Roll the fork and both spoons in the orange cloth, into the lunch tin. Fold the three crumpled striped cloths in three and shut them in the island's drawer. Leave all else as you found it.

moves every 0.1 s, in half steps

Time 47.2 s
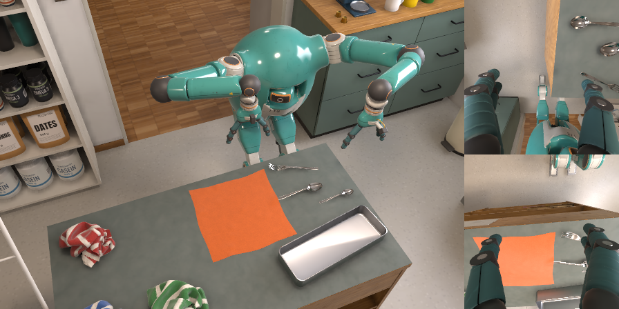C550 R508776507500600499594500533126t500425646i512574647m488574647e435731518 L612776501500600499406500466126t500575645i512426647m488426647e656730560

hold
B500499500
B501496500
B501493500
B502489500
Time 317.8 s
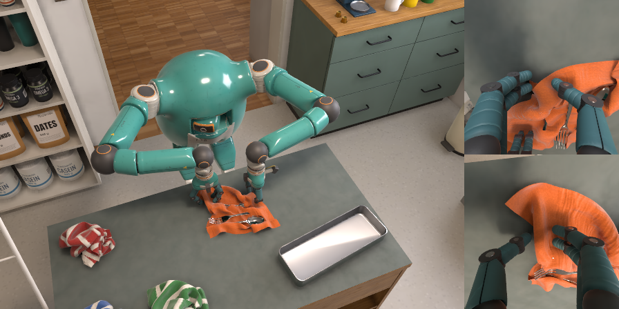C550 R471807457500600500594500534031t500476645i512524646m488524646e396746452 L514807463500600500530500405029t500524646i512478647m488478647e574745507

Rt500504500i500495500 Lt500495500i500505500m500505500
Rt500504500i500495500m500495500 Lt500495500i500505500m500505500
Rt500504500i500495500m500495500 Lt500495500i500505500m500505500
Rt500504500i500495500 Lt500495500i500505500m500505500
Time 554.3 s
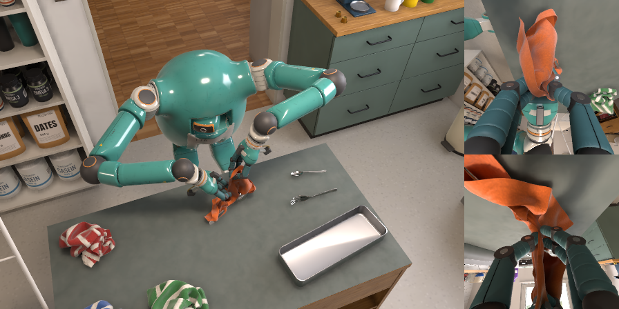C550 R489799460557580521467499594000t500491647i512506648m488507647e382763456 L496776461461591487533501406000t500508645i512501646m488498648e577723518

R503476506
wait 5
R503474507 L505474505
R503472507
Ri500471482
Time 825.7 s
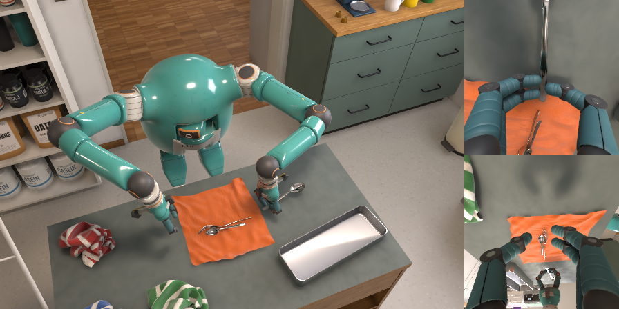C550 R448780417524597508467500594030t500476646i512523647m488523646e372718454 L525805449508599506555500416005t500513629i512491631m488491631e568752505

L476498480500508498500
L476498480500508498500
L478498480502508498500
L486498489
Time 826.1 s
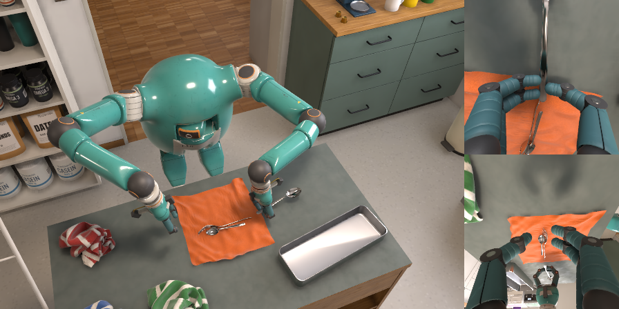C550 R448780417524597508467500594030t500476646i512523647m488523646e372718454 L520805445510599506550501413005t500513629i512491631m488491631e562752499

L495498497
hold
hold
R498500498 L488498490500504500500
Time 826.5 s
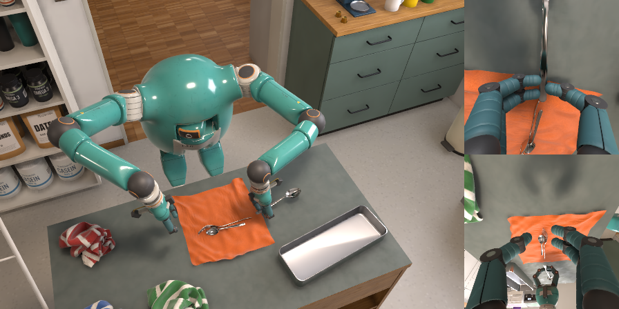C550 R448780417524597508467500594030t500476646i512523647m488523646e372718454 L520805444510599506550500413005t500513629i512491631m488491631e562752499

R497500496 L476498482500506500500
R497500494 L470498479500506498500
R497500496 L470498481500506498500
R497500496 L470496481500506500500
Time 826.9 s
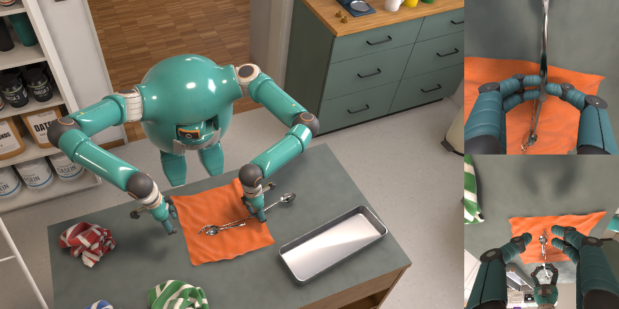C550 R447780416524597508467500594030t500476646i512523647m488523646e372719454 L513804439511599506545500411005t500513629i512491631m488491631e555752493

R497500494 L470496481500504500500
R497500494 L470498483500504500500
R497500494 L470498483500506500500
R499500494 L470498483498506498500
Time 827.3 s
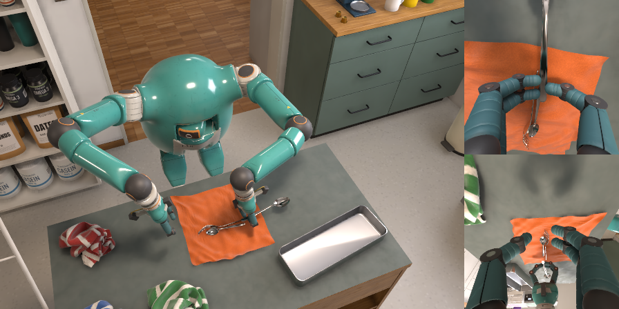C550 R447780415524597508467500594030t500476646i512523647m488523646e372719454 L507804436511599505542500409005t500513629i512491631m488491631e550752490

R499500494 L468498484498506498500i500503497
R497500494 L468498484500506500500
R497500494 L468498484500506500500
R497500494 L467500486
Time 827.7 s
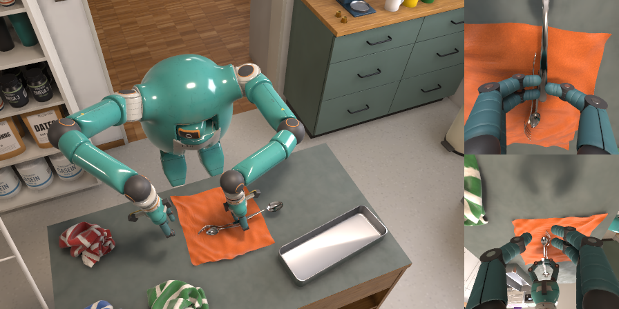C550 R446780413524597508467500594030t500476646i512523647m488523646e372719453 L500803432511599504538500407005t500513629i512491631m488491631e543751487

R499500494 L467500486498502500500
R499500494 L464498484498502502500
R499500494 L462498485
R498500492 L462500485500502500500
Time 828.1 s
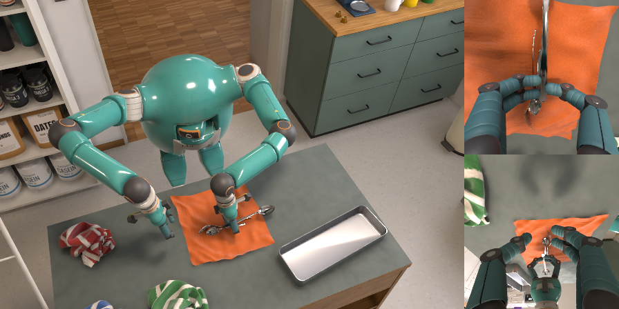C550 R446780412524597508467500594030t500476646i512523647m488523646e373719453 L492803429510599504537500407005t500513629i512491631m488491631e536751484

R498500492 L462500485500504500500
R499502494 L462498485
R499502494 L462498485498502502500
R498500492 L465500486
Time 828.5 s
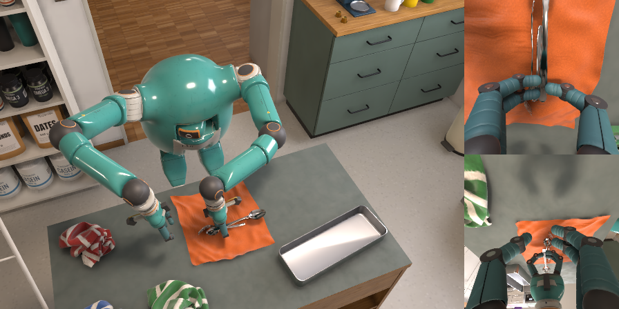C550 R445780410524597508467500594030t500476646i512523647m488523646e373720453 L484803426510599503535500406005t500513629i512491631m488491631e527751481

R498500492 L467500488498502500500
R498502492 L469500488498502500500
R498502490 L473500489498502502500
R498502490 L478500492
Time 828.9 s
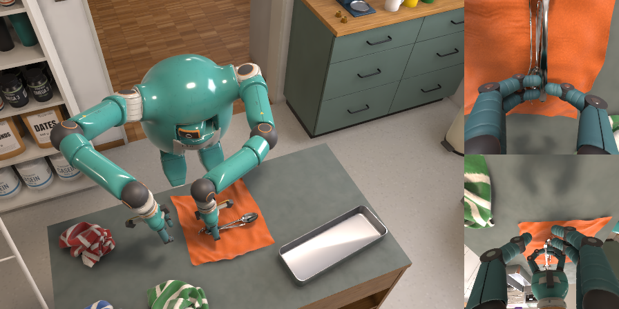C550 R445780408524597508467500594030t500476646i512523647m488523646e374720452 L478803423508600503534500406005t500513629i512491631m488491631e520751480

R498500490 L482500493498502502500
R498500490 L483500495497502507500
R498502490 L487502496498500509500
R498504488 L491506496498500509500
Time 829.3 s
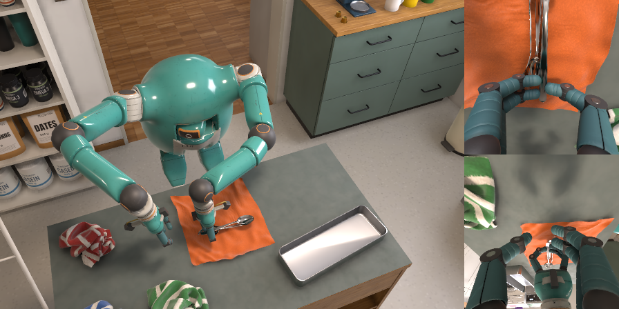C550 R445781406524597508467500594030t500476646i512523647m488523646e375721451 L474804422504600501533500406005t500513629i512491631m488491631e518751480

R498504488 L491506498498500509500
L496504499497500507500
hold
hold
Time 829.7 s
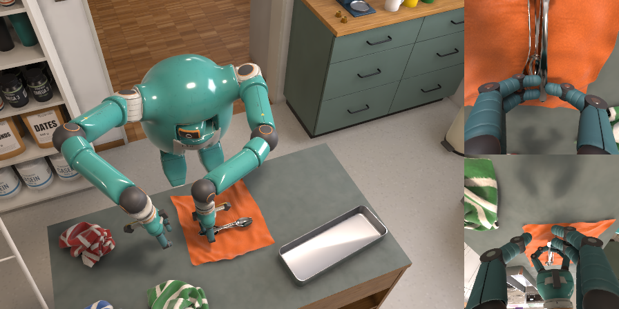C550 R444781405524597508467500594030t500476646i512523647m488523646e375721451 L473804422500600499533499406005t500513629i512491631m488491631e520752480

R500500500
hold
L498500502500500502500
L497502505501500506500
L497504505499500506500
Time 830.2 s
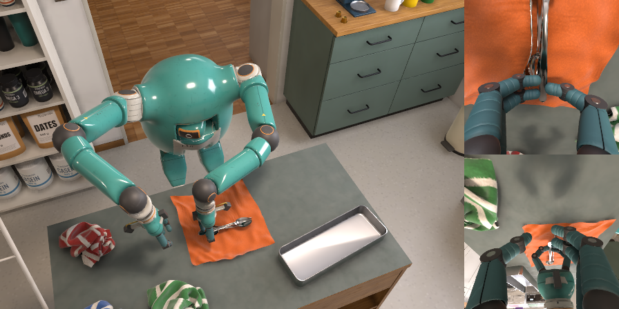C550 R444781405524597508467500594030t500476646i512523647m488523646e375721451 L473805423497600500533500406005t500513629i512491631m488491631e521753480

L498504502499498506500
hold
hold
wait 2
Lt500498499i500503498m500502499
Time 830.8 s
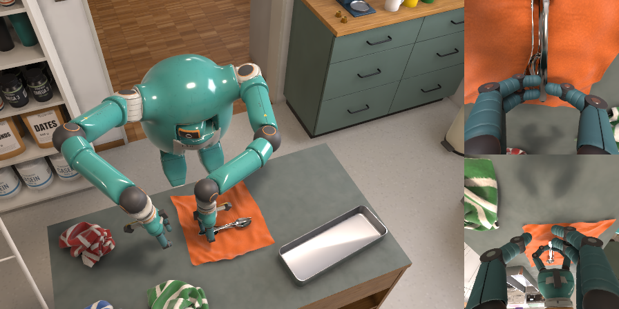C550 R444781405524597508467500594030t500476646i512523647m488523646e375721451 L473805423495600499534501406005t500513629i512491631m488491631e523754481

Lt500499500i500501500m500501500
Lt500501500i500499500m500499500
Lt500502500i500497500m500497500
Lt500504499i500496499m500496500
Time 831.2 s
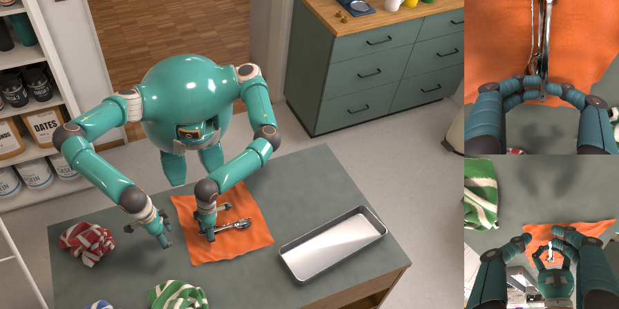C550 R444781405524597508467500594030t500476646i512523647m488523646e375721451 L473805423495600499534501406007t500514630i512491631m488490630e523754481

Lt500505500i500495500m500495500
Lt500506500i500492500m500492500
Lt500503500
Li500495500
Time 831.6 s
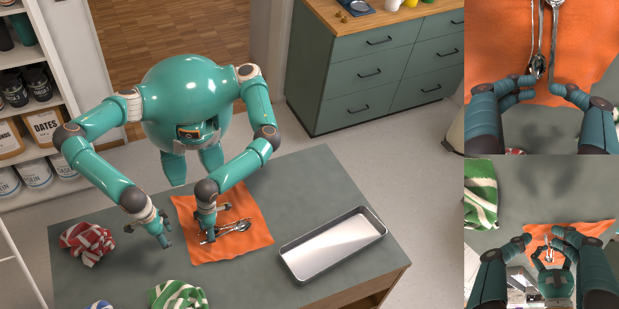C550 R444781405524597508467500594030t500476646i512523647m488523646e375721451 L473805423495600499534501406020t500520629i512483631m488483630e523754481

hold
hold
hold
hold
R504504497 L500484500500502498500
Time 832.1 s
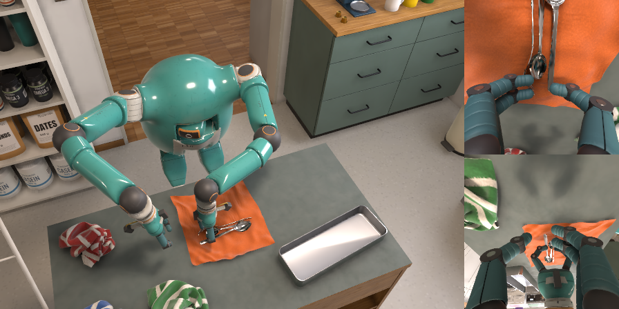C550 R444781405524597508467500594030t500476646i512523647m488523646e375721451 L473805423495600499533501406022t500520629i512481631m488481630e523754481

R509508496 L502466500499502496500
R515510495 L504462499501500494500
R517510495 L506468501
R519510494498500502500 L512472500499500496500
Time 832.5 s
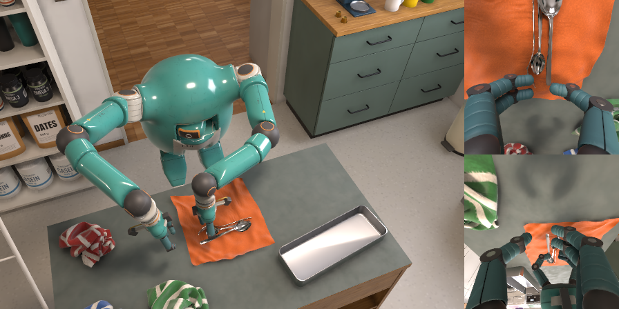C550 R448784404524597508467500594030t500476646i512523647m488523646e379723449 L474796423499600499533499406022t500520629i512481631m488481630e522748481

R525510493495500505500 L524476497497500496500
R531512494492500510500 L548478493497500496500
R537514493492500512500 L569480489498500498500
R542516494492500512500 L583484486496500499500
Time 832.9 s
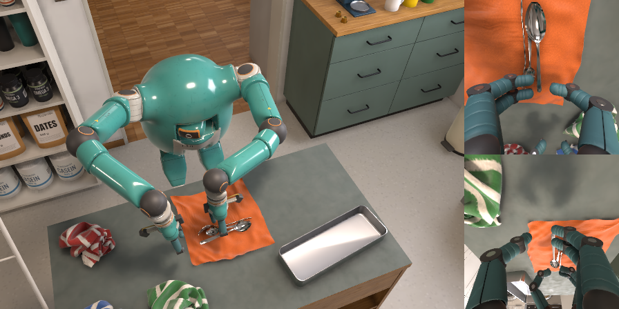C550 R455786402517598503467503594030t500476646i512523647m488523646e386722448 L486792421501600497533497406022t500520629i512481631m488481630e527746482

R544518496490502510500 L586490483496500499500
R546518497490502510500 L578494483496500499500
R549518499492500510500e559494499 L566500485496500499500
R553522502492500510500 L559508487495500497500
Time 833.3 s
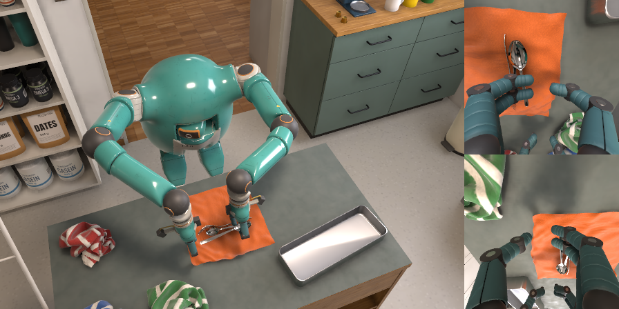C550 R465790402510599497467506594030t500476646i512523647m488523646e398722447 L502792417502600494533493406022t500520629i512481631m488481630e537746485

R558524503491500508500 L552514486495500497500
R562530506491500508500 L546520485496500499500
R558528507491502508500 L542522486494500499500
R538518505 L527516491
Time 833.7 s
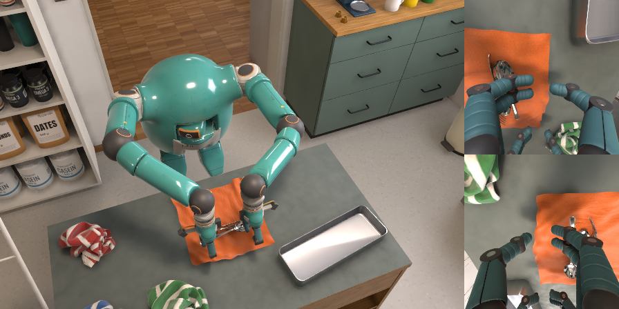C550 R478796403504599490467510594030t500476646i512523647m488523646e412724447 L512796414503599490533489406022t500520629i512481631m488481630e542748487

L507506497
hold
hold
hold
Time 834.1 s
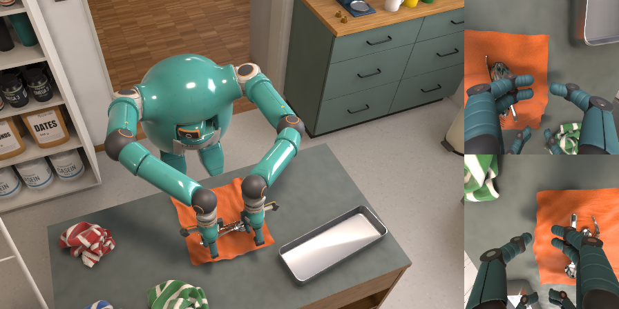C550 R478796403504599490467510594030t500476646i512523647m488523646e413724447 L512796414503599490533489406022t500520629i512481631m488481630e543748487

hold
Lt500502502i500498502m500498502
Lt500512511i500487511m500487511
Lt500530517i500466517m500467517
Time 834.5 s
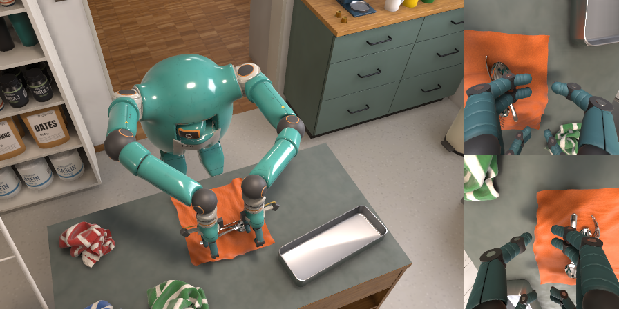C550 R478796403504599490467511594030t500476646i512523647m488523646e413724447 L512796414503599490533489406036t500527636i512474638m488474638e543748487

Lt500544514i500457514m500457514
Lt500542506i500462506m500462506
Lt500526500m500478500
Lt500513498i500487498m500487498
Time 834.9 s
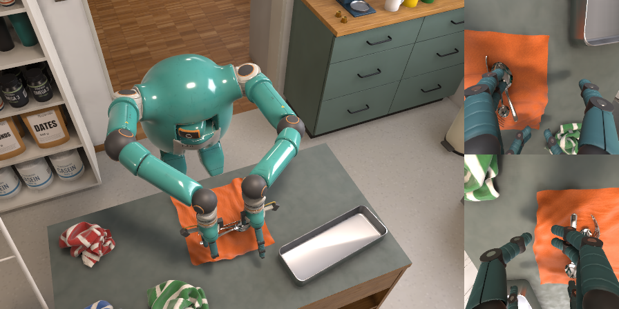C550 R478796403504599490467511594030t500476646i512523647m488523646e413724447 L512796414503599490533489406124t500573646i512431648m488431648e543748487

hold
hold
R500502500 L500502500t500491500i500508500m500508500
R500504500 Lt500488500i500511500m500512500
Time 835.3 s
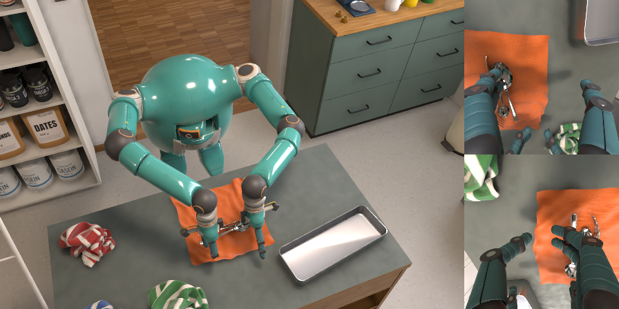C550 R478796403504599490467511594030t500476646i512523647m488523646e413724447 L512796414503599490533489406122t500570646i512431647m488432647e543748487

L500504500t500489499i500511499m500511499
R500504500 L500504500t500491499i500510499m500510499
L500504500t500493500i500510500m500511500
R500504502 L500504500t500494500i500512500m500512500
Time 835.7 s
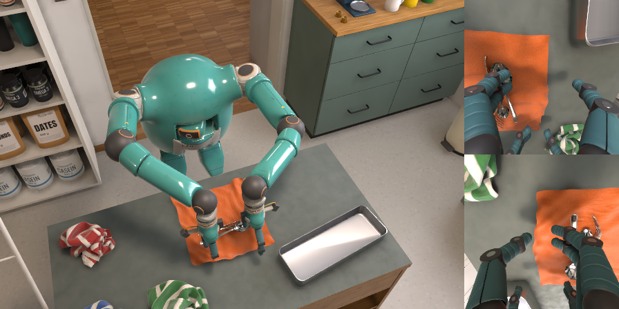C550 R478797403504599490467510594030t500476646i512523647m488523646e413725447 L512797414503599490533489406096t500559646i512445647m488446647e543749487

Lt500494500i500512500m500512500
R500504500 L500502500t500493500i500511500m500512500
L500504500t500493500i500512500m500512500
R500504500 Lt500492500i500512500m500512500
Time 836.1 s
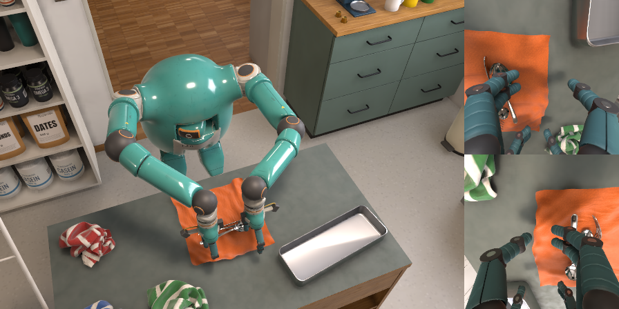C550 R478798403504599490467511594030t500476646i512523647m488523646e413725447 L512798414503599490533489406074t500551646i512459647m488460647e543749487

R500504500 L500504500t500491500i500512500m500512500
R500504500 L500504500502500498500t500491500i500512500m500512500
R500504500500500502500 Lt500491500i500512500m500512500
L500502500500498500500t500489500i500505500m500505500
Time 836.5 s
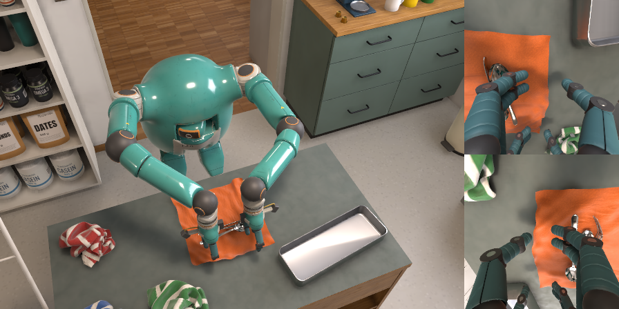C550 R478799403503599490467510594030t500476646i512523647m488523646e414725447 L512798414504599490533490406050t500540646i512473647m488474647e542749487

R500502500 Lt500488500i500505500m500505500
R500504500 L500504500t500488500i500504500
L500504500t500499500i500502500m500502500
R500504500 L500504500t500495499i500507499m500506499
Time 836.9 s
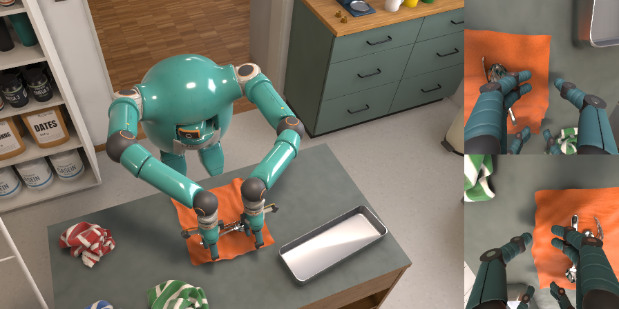C550 R478799403503599490467510594030t500476646i512523647m488523646e414725447 L512799414504599490534490406037t500530646i512476647m488476647e543750487

Lt500497500i500501500m500501500
Lt500492498i500504499m500504499
Lt500497500i500498500m500498500
Lt500498500
L500502500
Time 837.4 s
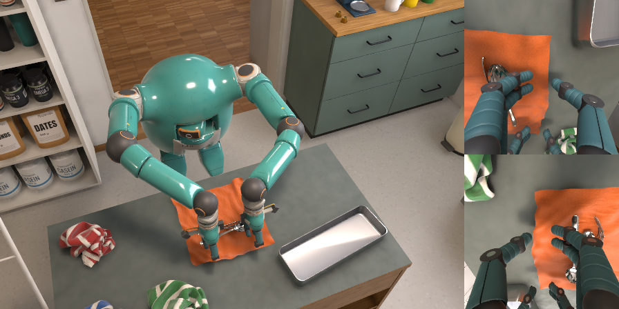C550 R478799403503599490467510594030t500476646i512523647m488523646e414726447 L512799414504599490534490406029t500525645i512478646m488478646e543750487

R498508500504502501500 L502510502504500501500
R496518501509506502500 L502518502509500504500
R496522501511508504500 L504520499511500504500
R496520501511508504500 L502520500513498504500
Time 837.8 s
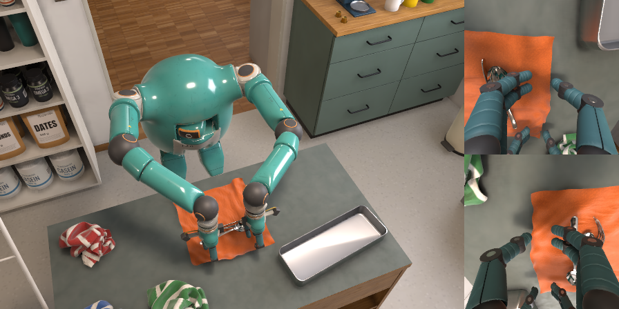C550 R477802403501600496470504595030t500476646i512523647m488523646e416729446 L512803415501600496534495406030t500524645i512477646m488477646e541751486

R496520501511506504500 L504520501513498504500
R494520501511506502500 L502520502511500504500
R498512500506504501500 L502512500
R500504500
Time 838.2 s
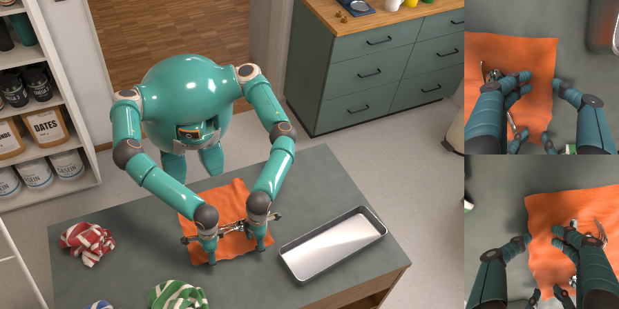C550 R476806404499600503475497597030t500476646i512523647m488523646e418733445 L513806415499600503534504406030t500524645i512477646m488477646e536753484

hold
hold
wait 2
R500500498
R497498496
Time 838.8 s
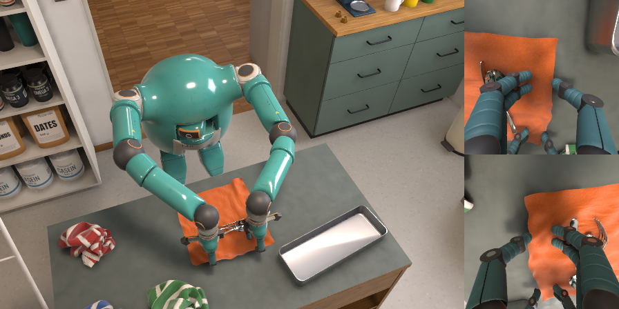C550 R476806403499600503475497597030t500476646i512523647m488523646e418733445 L513806415499600503534503406030t500524645i512477646m488477646e536753484

hold
R500500500
hold
hold
R500502500 L500502500
